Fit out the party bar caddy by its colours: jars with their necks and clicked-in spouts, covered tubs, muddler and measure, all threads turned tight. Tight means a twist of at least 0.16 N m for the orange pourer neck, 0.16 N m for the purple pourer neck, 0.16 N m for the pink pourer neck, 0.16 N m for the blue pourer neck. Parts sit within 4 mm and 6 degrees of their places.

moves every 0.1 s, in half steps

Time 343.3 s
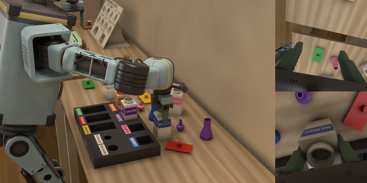C526 R521693577500600501527501404056e493615509 L412640745500600500595500531070e340609748

hold
hold
R500500500500500500495
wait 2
R500482498
R498460496
R487436482
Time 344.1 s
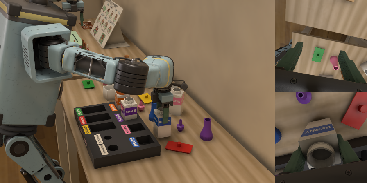C526 R521689577500600501527501404056e492614508 L413640745500600500595500531070e340609748

R473424465498498500500
R454436439498496500500
R442460420
R438480414500496502500
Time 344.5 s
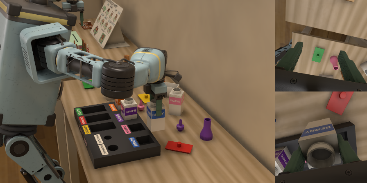C526 R513676565501600500529500404056e480611495 L413640745500600500595500531070e340609748

R442496420500494502500
R458512443
R477522469
R492516488498500500500
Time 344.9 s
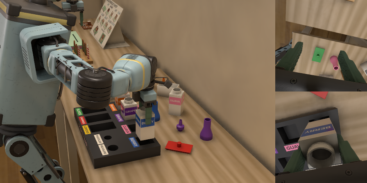C526 R503678552500600500532500405056e466613485 L412640744500600500595500531070e339609748

hold
hold
R500500500
hold
R500504502502500502500
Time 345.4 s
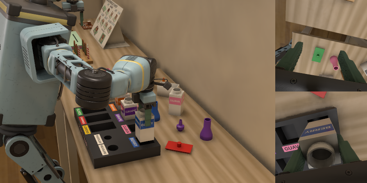C526 R503678551500600500532500405056e466613485 L412640745500600500595500531070e340609748

R502508506
R502510504
R500510502
R500510500
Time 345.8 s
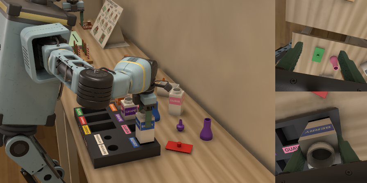C526 R503680552499600500532501405056e467613485 L413640745500600500595500531070e340609748

R500510500
R500510500
R500510500
R500510500
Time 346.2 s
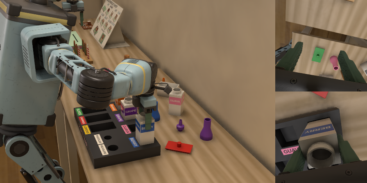C526 R503683552499600500532501405056e467613486 L413640745500600500595500531070e340609748

R500508500
R500504500
hold
hold
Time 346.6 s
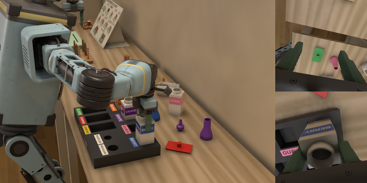C526 R503684552499600501532501405056e467613486 L412640745500600500595500531070e340609748

R500514502
R500528502
R500532500
R500528498
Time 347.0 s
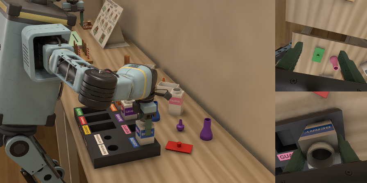C526 R503690552499600500532501405056e469613486 L413640745500600500595500531070e340609748

R500518500
R500506500500498500515
R500502500
hold
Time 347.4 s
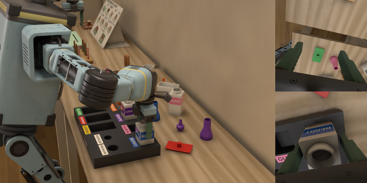C526 R503691552499600501532501405071e469614487 L412640745500600500595500531070e340609748

hold
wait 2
R500480500
R500456500
R502426502500494500500
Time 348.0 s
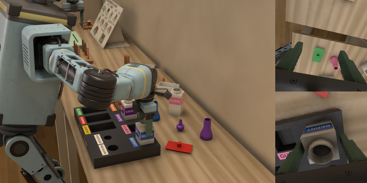C526 R503686552499600501532501405071e468613486 L413640745500600500595500531070e340609748

R508402502500482500500
R526394507500466500500
R548400515500454500482
R579434526500448500500
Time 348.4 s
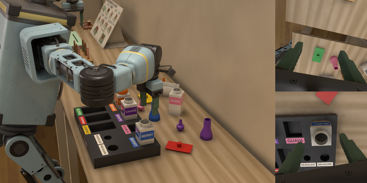C526 R509665554500600501553501415064e470611487 L412640745500600500595500531070e340609748

R601470535500446500500e571480552
R613500539498446500500
R617512537498446498500
R615522537500446500500
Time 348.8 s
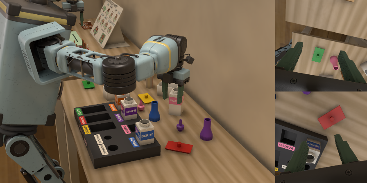C526 R532662562499600500582501443053e485608501 L413640745500600500595500531070e339609748

R615520537500446498500
R615526537500446498500e561498588
R611538535500446498500e555504593
R593558529500448498500e544518587
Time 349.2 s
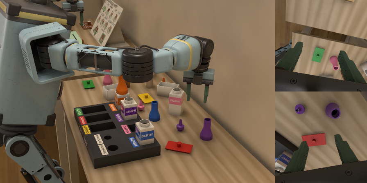C526 R557668570499600500598501481053e499608520 L412640745500600500595500531070e339609748

R569578522500452498500
R540572511500468496500
R516554502500484496500
R504530498500492498500
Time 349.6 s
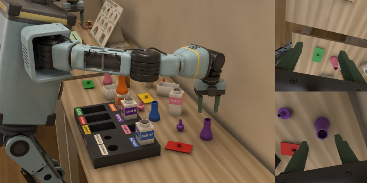C526 R566681573500600500600500505053e503614530 L413640745500600500595500531070e340609748

R500510500
hold
hold
R502518500
